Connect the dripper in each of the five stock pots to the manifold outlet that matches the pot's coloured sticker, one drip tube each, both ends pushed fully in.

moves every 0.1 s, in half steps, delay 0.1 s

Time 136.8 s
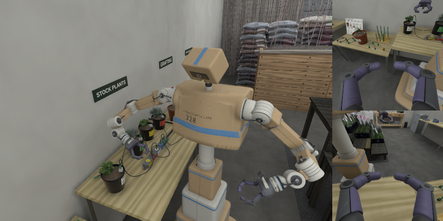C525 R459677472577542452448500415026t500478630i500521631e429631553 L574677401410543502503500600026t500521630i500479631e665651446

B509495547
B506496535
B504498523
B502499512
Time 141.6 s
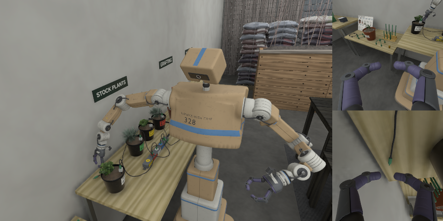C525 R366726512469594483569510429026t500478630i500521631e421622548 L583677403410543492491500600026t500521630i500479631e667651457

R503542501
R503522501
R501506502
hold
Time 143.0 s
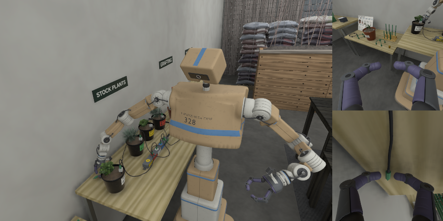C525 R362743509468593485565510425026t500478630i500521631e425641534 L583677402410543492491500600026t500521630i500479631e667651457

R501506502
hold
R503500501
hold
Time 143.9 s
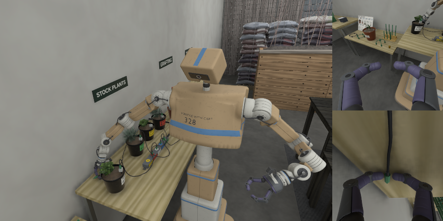C525 R362745509467593485565511425015t500485630i500516630e426643531 L583677402410543492491500600026t500521630i500479631e667651457

Rt500502500i500496501
Rt500503500i500496501
Rt500504500i500496501
Rt500500499i500499500
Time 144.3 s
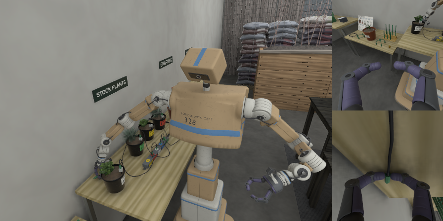C525 R362745509468593485565510425009t500487631i500513630e426643531 L583677402410543492491500600026t500521630i500479631e667651457

Rt500503497i500494497
Rt500506495i500489494
Rt500508495i500488494
Rt500508495i500488494
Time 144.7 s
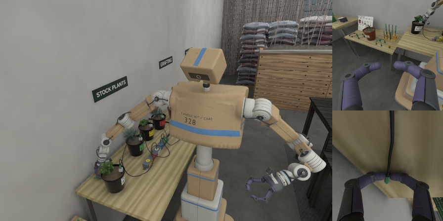C525 R362745509468593485565510425008t500488629i500512629e426643531 L583677402410543492491500600026t500521630i500479631e667651457

Rt500508496
hold
R501492502t500511494i500483491
R502478503499496496500t500513492i500479487
R501452504499494491500t500511493i500482489
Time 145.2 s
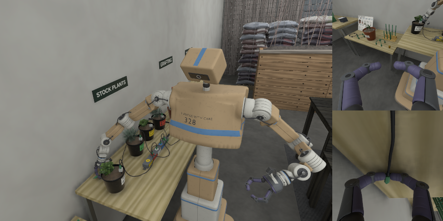C525 R362745509468593485565510425007t500488629i500512629e426642532 L583677402410543492491500600026t500521630i500479631e667651457

R503416505499488484500t500508496i500487493
R506388506498486479500
R512374507497486478500t500509495i500485491
R514370507495486482500t500511493i500483489
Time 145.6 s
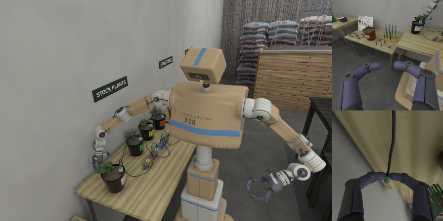C525 R363727510480596482572502430007t500488630i500512630e419626540 L583677403410543492491500600026t500521630i500479631e667651457

R515374509496486486500t500512492i500481487
R514376510493490490500t500513491i500479485
R513374506490490492500t500514491i500478485
R519374504488490496500
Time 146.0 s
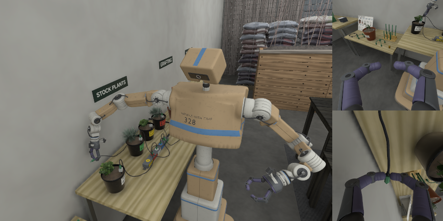C525 R365701511489597477577493436007t500488630i500512630e417602547 L583677403410543492491500600026t500521630i500479631e667651457

R522372507484492498500
R519366511479494502500
R517370511477496505500
R514368507475496509500
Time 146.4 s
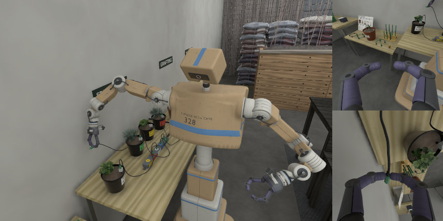C525 R368675512490593466580487442007t500488630i500512630e425577554 L583677402410543492491500600026t500521630i500479631e667651457

R513372506473496510500
R513372506471498514500
R513372506469498518500
R513374506467498519500
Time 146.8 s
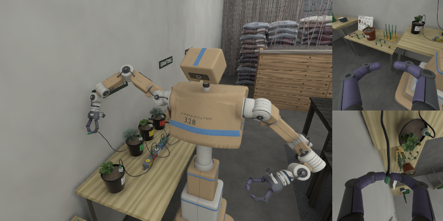C525 R370648513482584449583485446007t500488630i500512630e439567566 L583677403410543492491500600026t500521630i500479631e667651457

R513374506467500519500
R513372506466500520500
R512376504465500523500
R511374502462500525500
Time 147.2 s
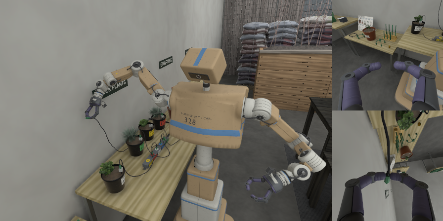C525 R372621513470565431585485449007t500488630i500512630e453567577 L583677403410543492491500600026t500521630i500479631e667651457

R511378502464502526500
R511376502463502527500i500478483
R513376501463502527500
R511378502463500527500e520554530
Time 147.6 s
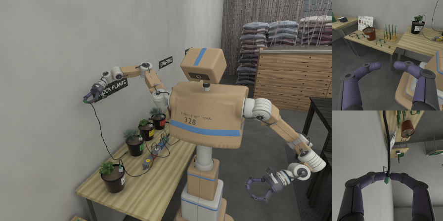C525 R374598513460542419587488451007t500488630i500512630e461571584 L583677403410543492491500600026t500521630i500479631e667651457

R511376502463500527500e502574528
R510376501463502527500e483588521
R510378501464502526500e471572507
R510380501466502525500
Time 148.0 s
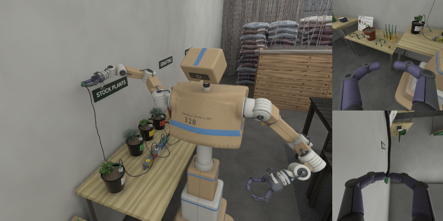C525 R376568514453507412588494453007t500488630i500512630e461589589 L583677403410543492491500600026t500521630i500479631e667650457

R511378498466502525500
R513376494466502525500
R514378493467502522500
R516378492470500520500
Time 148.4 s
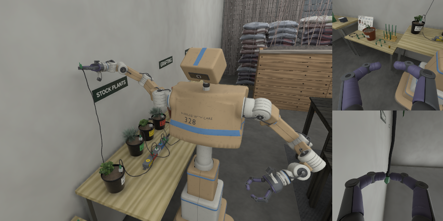C525 R378545514453481414588497453007t500488630i500512630e457592588 L583677403410543492491500600026t500521630i500479631e667650457

R518376491472500519500
R521380488475500517500
R528382484477498515500
R539394472477492513500
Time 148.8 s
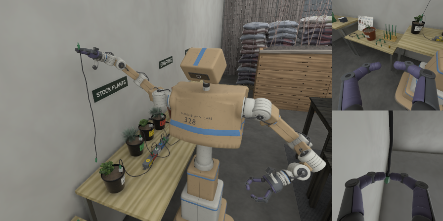C525 R382516512458456421588500453007t500488630i500512630e448587583 L583677403410543492491500600026t500521630i500479631e667650457

R555412452479478512500
R570430435482464512500
R579448427488458510500
R586460424494454509500t500513492i500477483
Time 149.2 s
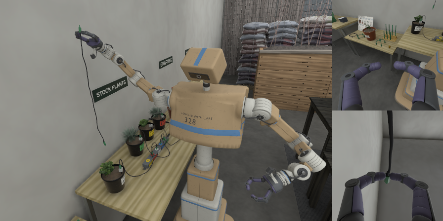C525 R392500503473444422594501466007t500488630i500512630e441585577 L583677403410543492491500600026t500521630i500479631e667650457

R591476428498454508500e465490461
R600486430503452508500
R602494430506450508500
R599502432506452508500
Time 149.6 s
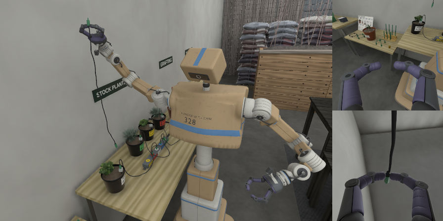C525 R414494486506442419600507503007t500488630i500512630e431582567 L583677403410543492491500600026t500521630i500479631e667651457

R600514430507450507500
R592528432512452507500
R582548436514452507500
R571566444514454507500
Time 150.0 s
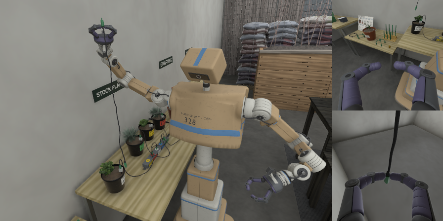C525 R433497473533447422594509534007t500488630i500512630e427580560 L583677402410543492491500600026t500521630i500479631e667651457

R559584451519454507500
R543598464520456506500
R529608479519458504500
R519604490519462504500
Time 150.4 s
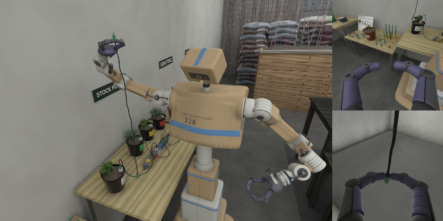C525 R446517462562459433575506565007t500488630i500512630e420585551 L583677402410543492491500600026t500521630i500479631e667650457

R512576497514472503500
R507544500508484502500
R506518501t500512493i500478483
R504504502501498502500t500509496i500483488
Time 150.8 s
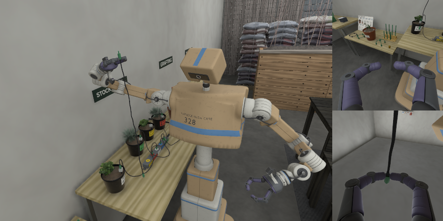C525 R448532460573465441563500578007t500488630i500512630e419590548 L583677402410543492491500600026t500521630i500479631e667650457

Rt500505498i500488492
hold
hold
R504498502
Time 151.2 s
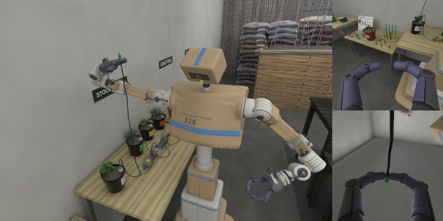C525 R448532461573466441563500578007t500487631i500511630e419589548 L583677402410543492491500600026t500521630i500479631e667651457

hold
hold
hold
hold
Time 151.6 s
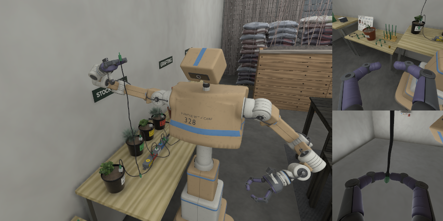C525 R448532460573466441563500578007t500487631i500511630e419589548 L583677402410543492491500600026t500521630i500479631e667650457

hold
hold
hold
hold
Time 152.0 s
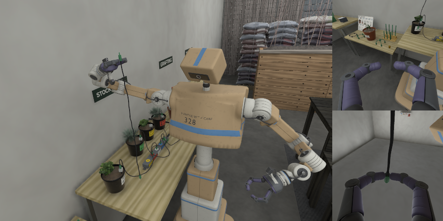C525 R448532460573466441563500578007t500487631i500511630e419589548 L583677402410543492491500600026t500521630i500479631e667650457

hold
hold
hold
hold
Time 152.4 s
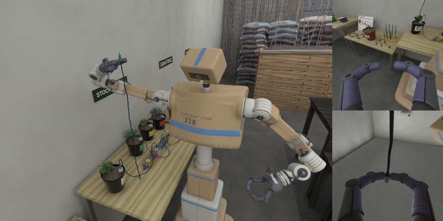C525 R448532460573466441563500578007t500487631i500511630e419589548 L583677402410543492491500600026t500521630i500479631e667650457

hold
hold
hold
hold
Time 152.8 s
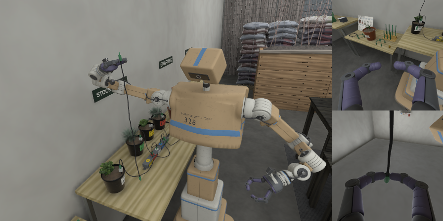C525 R448532460573466441563500578007t500487631i500511630e419589548 L583677402410543492491500600026t500521630i500479631e667650457

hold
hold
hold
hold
